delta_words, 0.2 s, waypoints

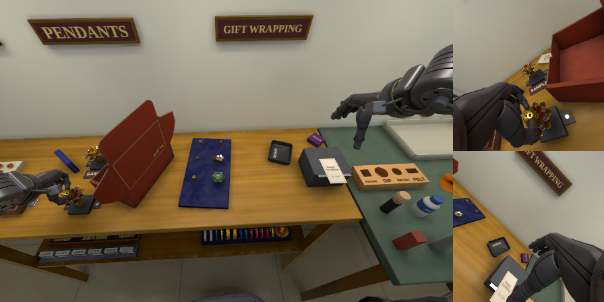R 275 307 332, 0 100 0, -9 0 100, 81, tips 13 -10 103, 18 89 104, 3 90 105, -11 90 102, -24 88 86. L -441 488 267, 1 100 0, 33 0 -94, 10, tips 14 -22 91, 15 -52 91, 5 -36 57, -8 -34 51, -18 -34 46. Base. Camera 565, 0 76 65, 100 0 0

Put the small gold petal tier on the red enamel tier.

R right 1 L right 2 down 12 away 2 tipaway 1 ccw 9 tipright 2 close 3t500499499i500503499m500500500r500500500l501500500 B500500500
